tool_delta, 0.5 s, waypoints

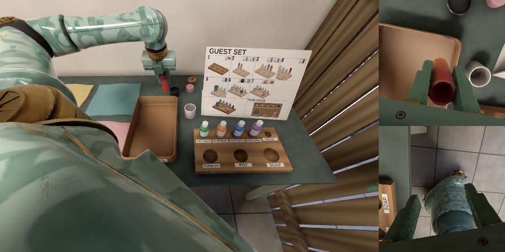R 448 343 33, -1 100 -2, 34 -1 -94, 59. L -104 350 480, 0 98 19, 100 0 -2, 26. Base. Head 42 55. Camera 1352, 0 82 58, 100 0 0

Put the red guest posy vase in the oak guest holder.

R500500500 L384641462499499505496 B500500500
